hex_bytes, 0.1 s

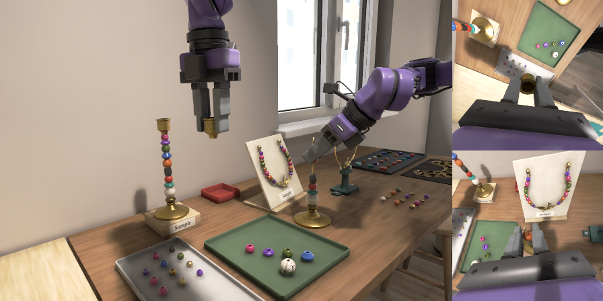R 195 167 661, -56 71 44, 62 0 79, 22. L -26 64 507, 0 100 0, 82 0 -58, 30. Base. Camera 332, -1 22 98, 100 5 0

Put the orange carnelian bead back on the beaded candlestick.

7D17F5827800800800CF5800800800800800800FFF800800800
